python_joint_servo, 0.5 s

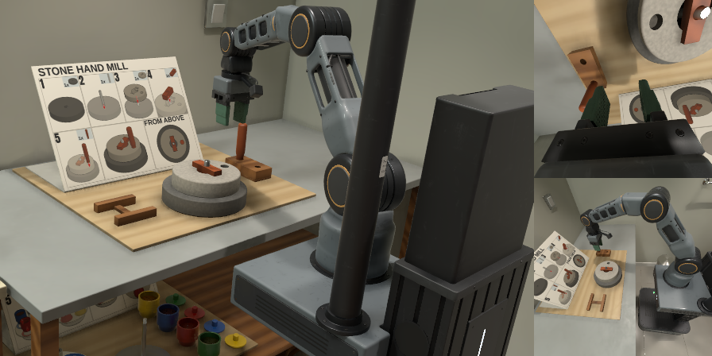R joints 14 34 76 1 70 -14, 577 -128 180, 0 1 -100, 0 100 1, 46. Torso joints 467. Base. Camera -606 943 625, 65 -67 -35, -69 -72 10
arm.servo_j([0.247, 0.593, 1.332, 0.013, 1.217, -0.252])
arm.gripper.move(0.046)
torso.move(0.467)
base.move(0.000, 0.000, 0.000)

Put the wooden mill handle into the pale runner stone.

arm.servo_j([0.376, 0.920, 0.810, 0.007, 1.406, -0.369])
